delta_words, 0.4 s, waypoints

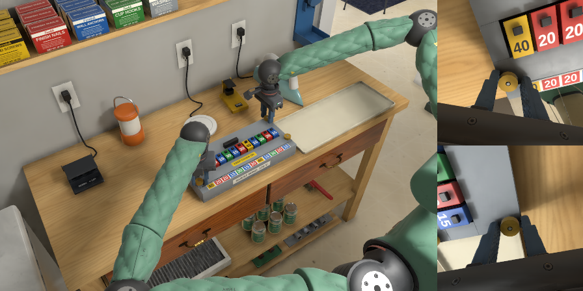R 154 994 1108, 0 100 0, -55 0 84, 31. L -95 996 803, 0 100 0, 100 0 5, 31. Base. Camera 1066, -2 72 70, 100 3 0

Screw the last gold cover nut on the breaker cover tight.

R near 1 ccw 43 L right 0 ccw 43 B500500500
